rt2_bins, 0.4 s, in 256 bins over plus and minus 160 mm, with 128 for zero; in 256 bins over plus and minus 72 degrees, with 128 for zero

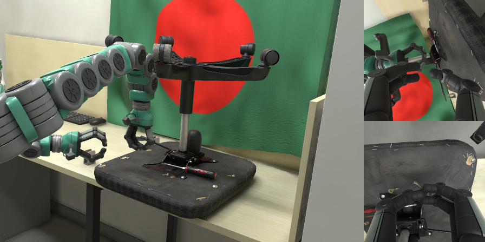R 750 -321 146, 0 0 -100, 19 98 0, 0, tips 0 -6 129, 12 5 130, -12 0 128. L 682 -231 161, 59 -81 -6, 20 22 -95, 16, tips 0 17 130, 12 -15 131, -12 -16 130. Camera -406 -931 591, 90 36 -25, 39 -92 7

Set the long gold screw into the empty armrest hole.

0 128 128 128 128 128 128 254 128 128 128 128 128 128 128 128 128 140 98 122 141 105 125 224 128 128 128 128 128 128 128 128 128
